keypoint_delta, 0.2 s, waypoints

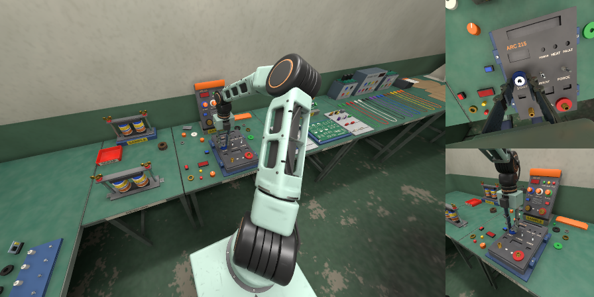R 4 590 613, -1 100 -1, 93 1 36, 34. Base. Camera 682, 0 72 69, 100 0 0

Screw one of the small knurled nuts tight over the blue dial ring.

R501500500499500501499500499
